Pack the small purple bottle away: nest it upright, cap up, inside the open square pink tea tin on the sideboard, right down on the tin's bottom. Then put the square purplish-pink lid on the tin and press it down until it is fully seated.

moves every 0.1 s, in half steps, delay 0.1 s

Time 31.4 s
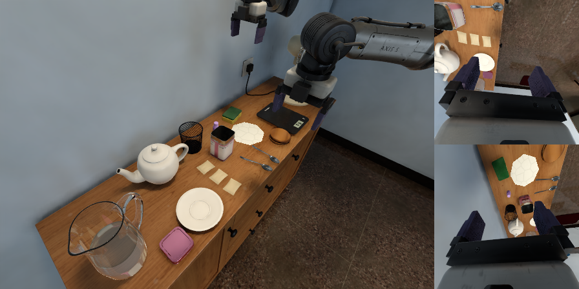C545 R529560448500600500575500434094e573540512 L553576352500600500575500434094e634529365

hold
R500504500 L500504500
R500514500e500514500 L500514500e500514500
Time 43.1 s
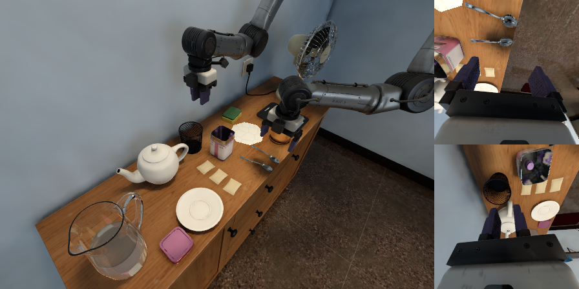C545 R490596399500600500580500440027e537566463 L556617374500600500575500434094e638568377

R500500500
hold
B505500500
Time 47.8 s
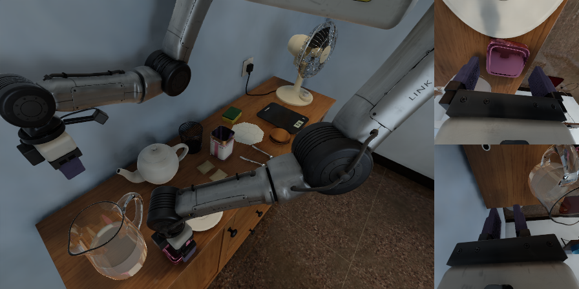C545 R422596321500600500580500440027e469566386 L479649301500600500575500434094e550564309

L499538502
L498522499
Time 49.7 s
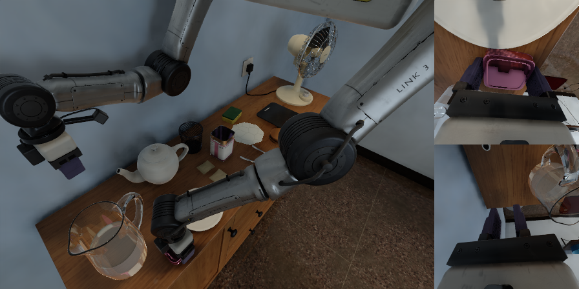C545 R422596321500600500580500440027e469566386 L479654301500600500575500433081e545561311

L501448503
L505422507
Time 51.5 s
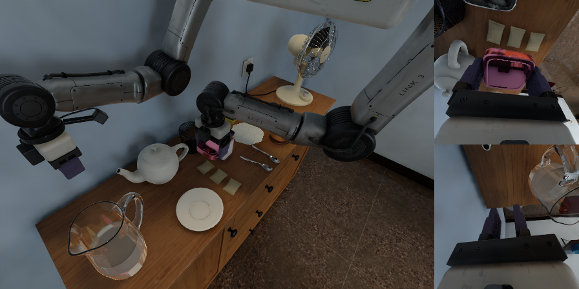C545 R422596321500600500580500440027e469566386 L503617369500600500578500438081e579575340

L534482598501498498500
L534492593
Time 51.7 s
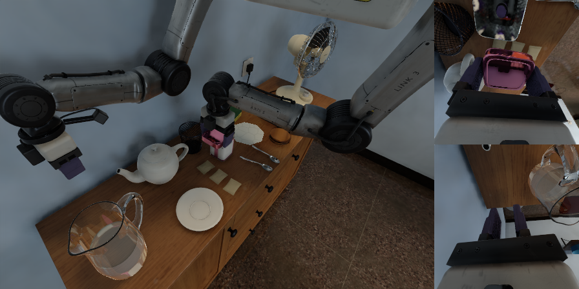C545 R422596321500600500580500440027e469566386 L507616379500600500579500438081e581574346

L531504585500498500500e508494538
L521520557e502498514
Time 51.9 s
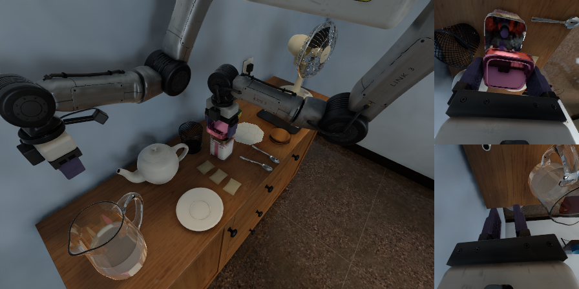C545 R422596321500600500580500440027e469566386 L510616389500600500579500439081e582574351

L509528527e498500504
L503522508e498500495
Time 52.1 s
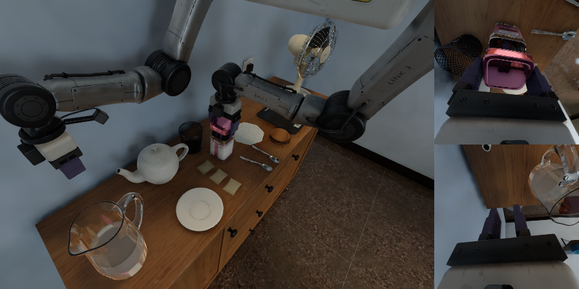C545 R422596321500600500580500440027e469567386 L511619392500600499579500439081e582574352

L501510503e495502488
Le496502489
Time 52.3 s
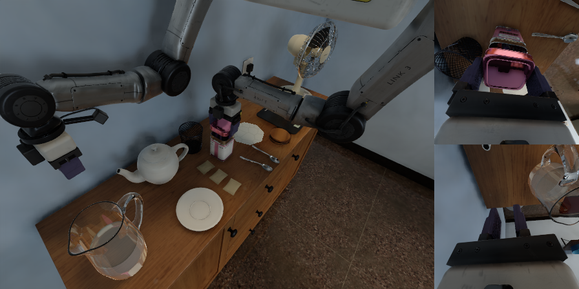C545 R422596321500600500580500440027e469566386 L511620392500600500579500439081e582574351

hold
L500500500
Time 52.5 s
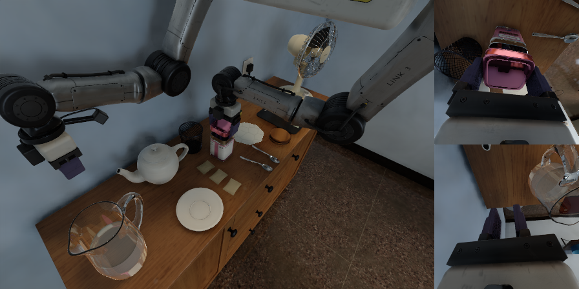C545 R422596321500600500580500440027e469567386 L511620392500600500579500439081e581574350

hold
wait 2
L500512500500498500500
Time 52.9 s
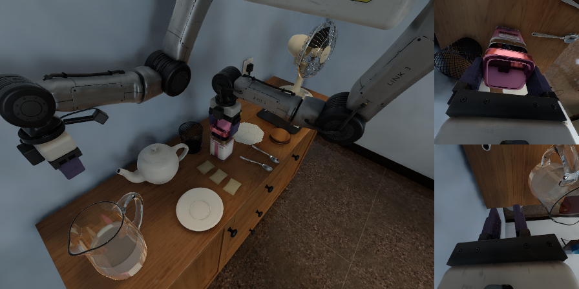C545 R422596321500600500580500440027e469567386 L511620392500600500579500439081e581574350

L502522501
L502524501
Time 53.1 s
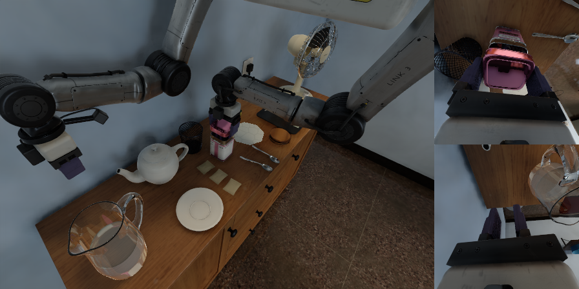C545 R422596321500600500580500440027e469567386 L511622392500600500580500440081e581574350

L500520500
L500516500
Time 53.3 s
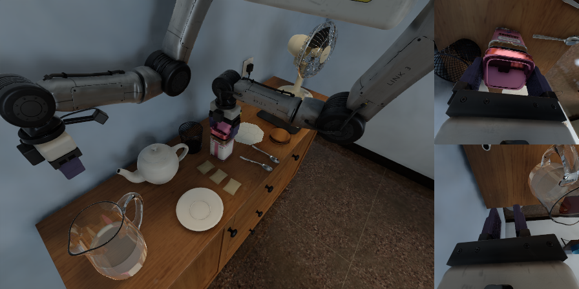C545 R422596321500600500580500440027e469567386 L511624392500600500580500440081e581574350

L500512500
L500510500
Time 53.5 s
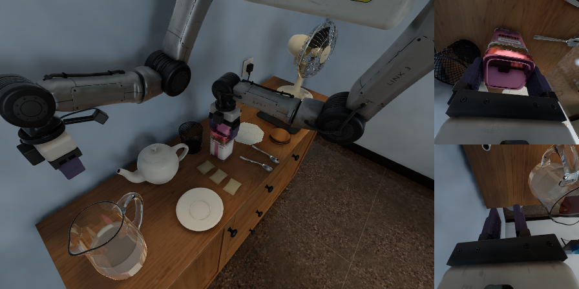C545 R422596321500600500580500440027e469567386 L511626392500600500580500440081e581574350

L500508500
hold
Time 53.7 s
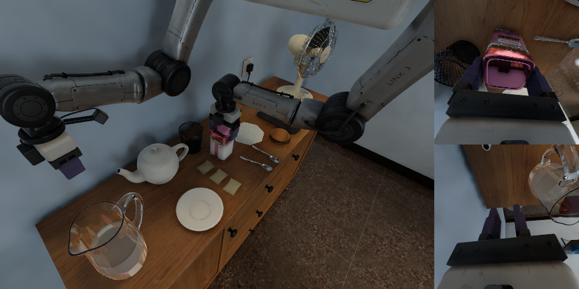C545 R422596321500600500580500440027e469567386 L511627392500600500580500440081e581574350

hold
hold
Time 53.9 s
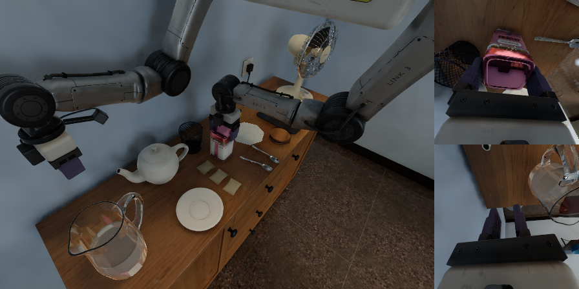C545 R422596321500600500580500440027e469567386 L511627392500600500580500440081e581574350

L500506500
L500514500
L500516500e494500490
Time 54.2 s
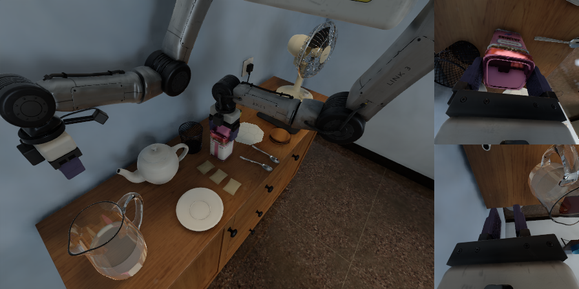C545 R422596321500600500580500440027e469567386 L511628392500600500580500440081e581574351

L500516500e490500484
L501514498e493500487
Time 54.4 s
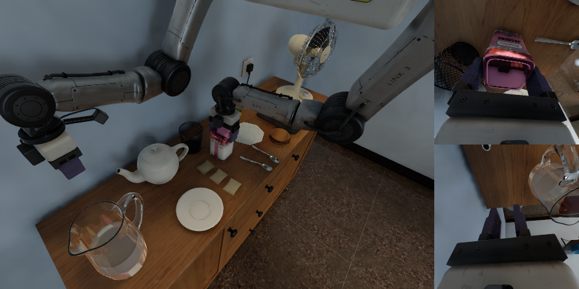C545 R422596321500600500580500440027e469566386 L511629392500600500580500440081e580574349

L501518498
hold
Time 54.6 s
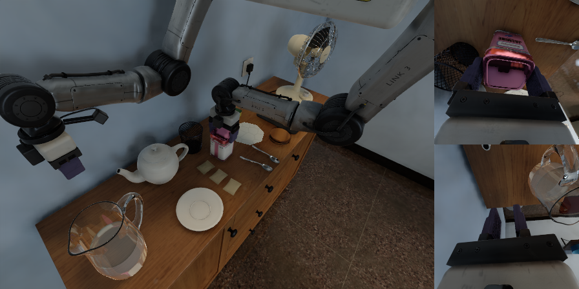C545 R422596321500600500580500440027e469566386 L511630392500600500580500440081e579574349

hold
hold
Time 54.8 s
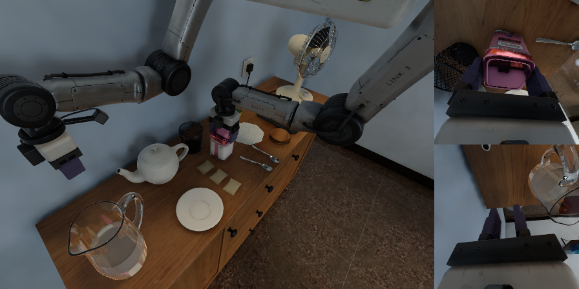C545 R422596321500600500580500440027e469566386 L511630392500600500580500440081e579574349

L501510498
L501504498500500500513
hold
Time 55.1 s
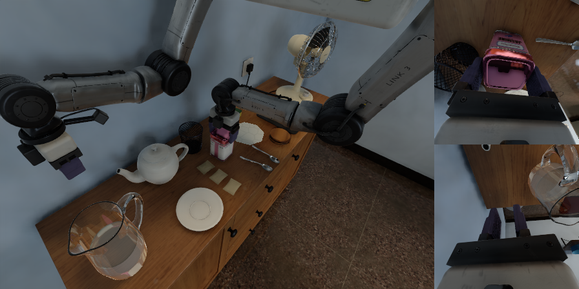C545 R422596321500600500580500440027e469566386 L511630392500600500580500440081e580574349

hold
hold
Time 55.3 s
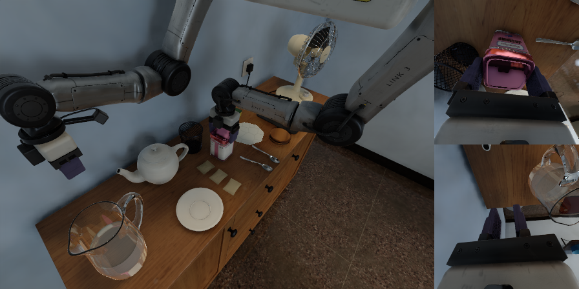C545 R422596321500600500580500440027e469566386 L511630392500600500580500440086e580574349

hold
hold
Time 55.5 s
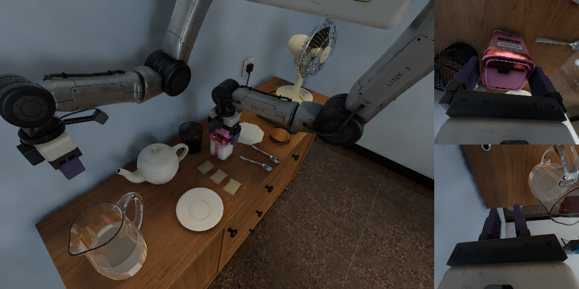C545 R422596321500600500580500440027e469566386 L511630392500600500580500440094e580574348

L500494500
L500472500
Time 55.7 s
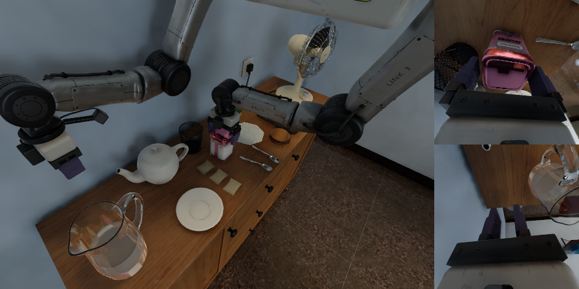C545 R422596321500600500580500440027e469566386 L511630392500600500580500440094e580574348

L500446500
L500420500
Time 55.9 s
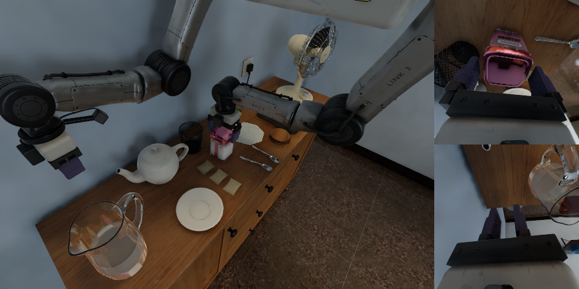C545 R422596321500600500580500440027e469566386 L511624392500600500580500440094e580574349

L500410500e499500502
L499422502e493500501
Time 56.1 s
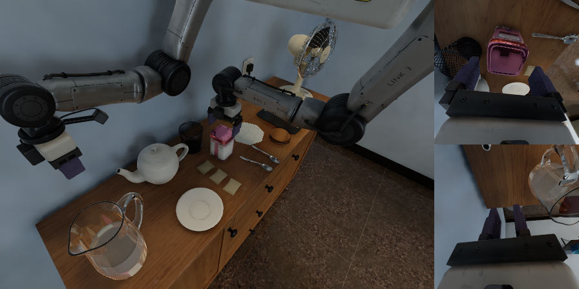C545 R422596321500600500580500440027e469566386 L511615392500600500580500440094e581574349

L500446500e487500494
L500472500e488500492
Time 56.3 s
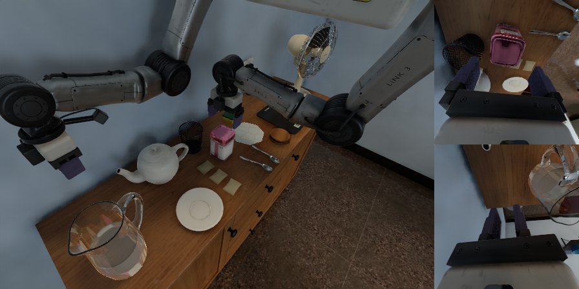C545 R422596321500600500580500440027e469566386 L511609392500600500580500440094e580574349

L500490500
hold
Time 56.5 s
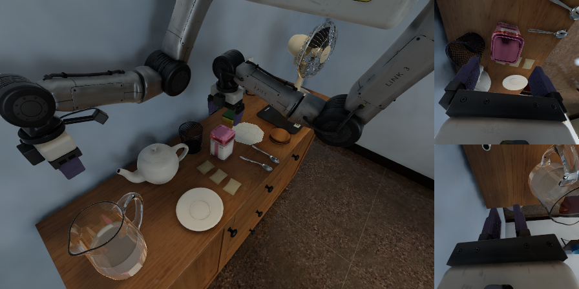C545 R422596321500600500580500440027e469566386 L511608392500600500580500440094e579574348

hold
hold
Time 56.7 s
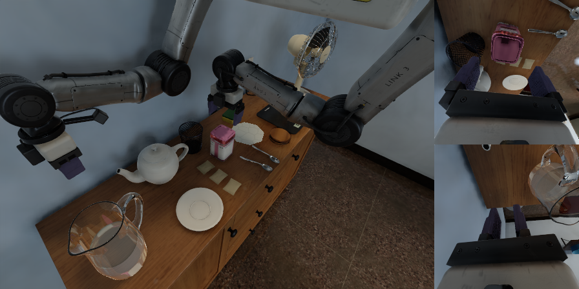C545 R422596321500600500580500440027e469566386 L511608392500600500580500440094e579574348

hold
hold
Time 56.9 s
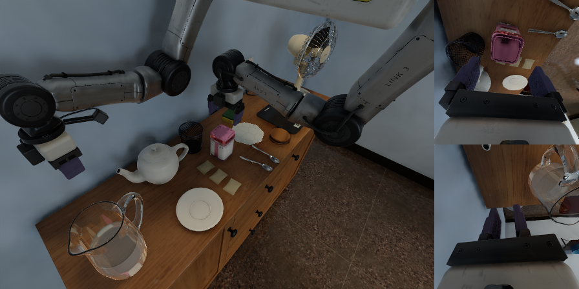C545 R422596321500600500580500440027e469566386 L511608392500600500580500440094e579574348

hold
hold
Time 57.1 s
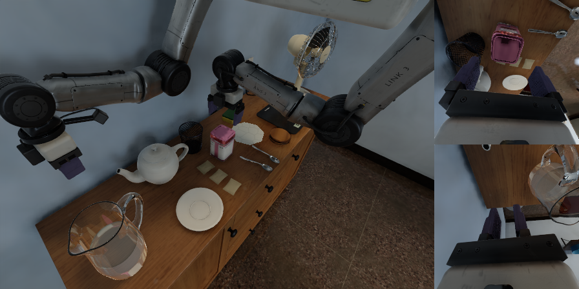C545 R422596321500600500580500440027e469566386 L511608392500600500580500440094e579574348

hold
hold
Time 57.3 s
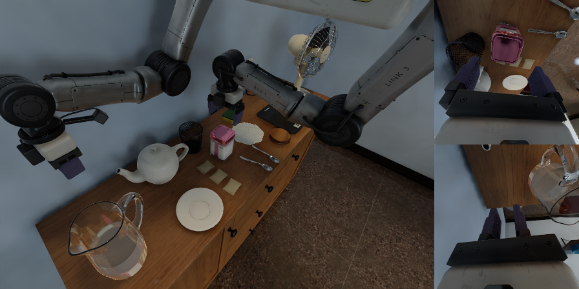C545 R422596321500600500580500440027e469566386 L511608392500600500580500440094e579574348

done
